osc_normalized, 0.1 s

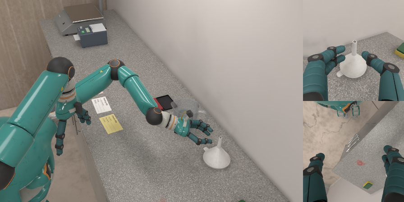R 299 56 1236, 0 0 -100, 0 100 0, 126, tips 0 -75 146, 12 74 147, -12 74 147. L 669 419 1036, 90 25 -36, 26 -97 -1, 36, tips 0 27 146, 12 -26 147, -12 -26 146. Camera 779 -524 1914, -28 74 -61, 93 36 1

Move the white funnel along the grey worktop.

[0.000, 0.000, 0.000, 0.000, 0.000, 0.000, -1.00, 0.000, 0.000, 0.000, 0.000, 0.000, 0.000, 0.000, 0.000, 0.000, 0.047, 0.002, -0.026, 0.000, 0.000, 0.000, 0.49, 0.000, -0.017, 0.000, 0.000, 0.020, 0.000, 0.000, 0.014, 0.000]
